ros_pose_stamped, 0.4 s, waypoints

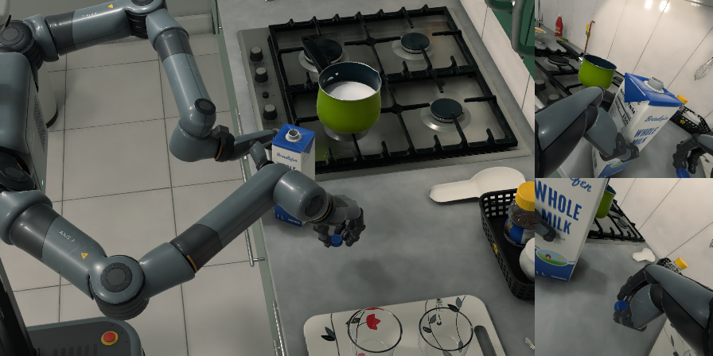R 698 -248 78, 0 0 -100, 86 52 0, 19, tips 17 28 124, 25 62 125, 6 64 124, -13 57 121. L 636 -92 127, 66 -56 -50, -64 -77 0, 62, tips 15 -7 124, 27 -85 125, 6 -85 125, -16 -84 121. Camera 426 -1386 1379, 9 71 -70, 99 -15 -3
right_pose: {position: {x: 0.6981, y: -0.2482, z: 0.0775}, orientation: {x: 0.491, y: 0.871, z: -0.001, w: 0.001}}
right_gripper: {position: 0.0189}
right_thumb: {thumb_x: 0.0166, thumb_y: 0.0277, thumb_z: 0.1236}
right_index: {index_x: 0.0249, index_y: 0.0619, index_z: 0.1247}
right_middle: {middle_x: 0.0056, middle_y: 0.0642, middle_z: 0.1244}
right_ring: {ring_x: -0.0135, ring_y: 0.0572, ring_z: 0.1212}
left_pose: {position: {x: 0.6361, y: -0.0918, z: 0.1270}, orientation: {x: 0.813, y: -0.297, z: 0.471, w: 0.171}}
left_gripper: {position: 0.0617}
left_thumb: {thumb_x: 0.0151, thumb_y: -0.0070, thumb_z: 0.1236}
left_index: {index_x: 0.0271, index_y: -0.0853, index_z: 0.1246}
left_middle: {middle_x: 0.0056, middle_y: -0.0851, middle_z: 0.1246}
left_ring: {ring_x: -0.0159, ring_y: -0.0843, ring_z: 0.1207}

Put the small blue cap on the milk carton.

right_pose: {position: {x: 0.6992, y: -0.2487, z: 0.1292}, orientation: {x: 0.352, y: 0.936, z: -0.002, w: -0.001}}
right_gripper: {position: 0.0039}
right_thumb: {thumb_x: 0.0191, thumb_y: 0.0467, thumb_z: 0.1176}
right_index: {index_x: 0.0238, index_y: 0.0514, index_z: 0.1207}
right_middle: {middle_x: 0.0056, middle_y: 0.0562, middle_z: 0.1214}
right_ring: {ring_x: -0.0139, ring_y: 0.0570, ring_z: 0.1213}
left_pose: {position: {x: 0.6359, y: -0.0910, z: 0.1234}, orientation: {x: 0.814, y: -0.297, z: 0.469, w: 0.170}}
left_gripper: {position: 0.0470}
left_thumb: {thumb_x: 0.0156, thumb_y: -0.0369, thumb_z: 0.1195}
left_index: {index_x: 0.0261, index_y: -0.0671, index_z: 0.1227}
left_middle: {middle_x: 0.0056, middle_y: -0.0754, middle_z: 0.1234}
left_ring: {ring_x: -0.0158, ring_y: -0.0798, ring_z: 0.1211}
